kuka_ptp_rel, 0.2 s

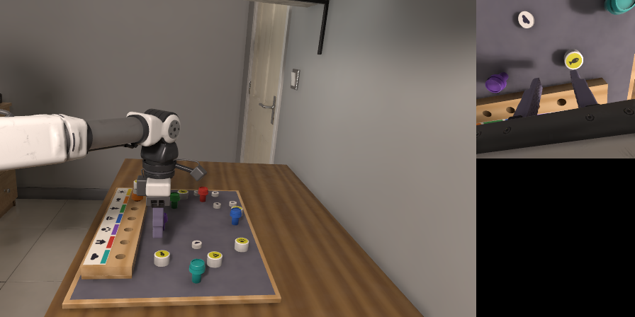R joints 79 100 -89 119 -81 86 -126, 640 -139 81, 1 0 -100, -25 -97 -1, 45. Torso joints 604. Base. Camera 478 -851 459, 41 87 -28, 91 -41 9

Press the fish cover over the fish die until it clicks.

PTP_REL {A1 2.15, A2 -0.34, A3 -0.30, A4 -1.56, A5 -0.31, A6 0.10, A7 -3.72}
